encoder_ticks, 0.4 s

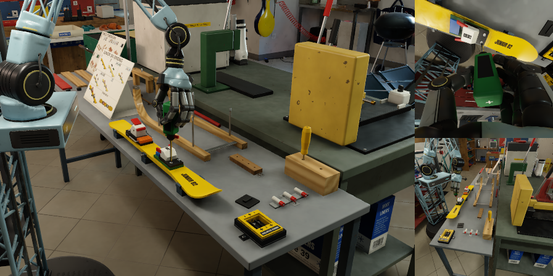R joints -46 22 -47 128 3 45 45, 504 -21 228, -15 -24 -96, 68 -73 8, 36, tips 0 -27 174, 30 27 178, 0 33 178, -30 -2 173. Torso joints 555. Base. Camera 432 -1310 722, 14 91 -40, 99 -16 0
1529,2304,1517,3501,2085,2562,2560,36,0,-27,174,30,27,178,0,33,178,-30,-2,173,555,0,0,2048

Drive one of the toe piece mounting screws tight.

1535,2316,1523,3504,2092,2555,2556,22,0,-6,167,30,10,173,0,15,174,-30,-4,172,554,0,0,2048
